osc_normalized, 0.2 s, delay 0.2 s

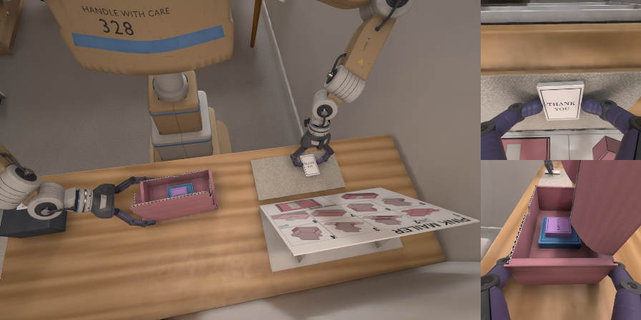R 426 -83 40, 1 85 -53, 100 0 1, 110, tips 0 -64 147, 0 63 148. L 372 436 10, 41 1 -91, -3 100 0, 47, tips 0 33 130, 0 -30 131. Base. Camera 618 104 754, -37 13 -92, 16 98 7

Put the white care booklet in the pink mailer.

[0.000, 0.000, 0.000, 0.000, 0.000, 0.000, -0.51, 0.000, 0.000, 0.000, 0.000, 0.000, 0.000, 0.000, 0.000, 0.000, 0.000, 0.000, 0.000, 0.52, 0.000, -0.007, 0.009, 0.000, 0.031, -0.012, 0.000, 0.000, 0.000]
